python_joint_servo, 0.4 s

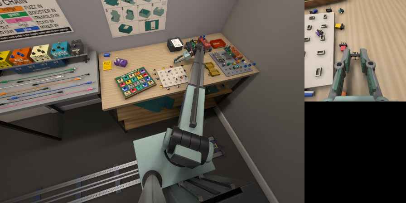R joints 35 80 232 189 53 -108 65, 788 -299 39, 11 86 -50, 99 -11 2, 20. Torso joints 687. Base. Camera 18 152 790, 47 -13 -87, -27 -96 0
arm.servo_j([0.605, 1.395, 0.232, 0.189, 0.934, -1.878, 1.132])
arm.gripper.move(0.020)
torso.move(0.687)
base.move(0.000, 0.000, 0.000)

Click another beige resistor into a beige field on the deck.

arm.servo_j([0.530, 1.469, 0.210, 0.169, 0.818, -1.868, 0.932])
arm.gripper.move(0.000)
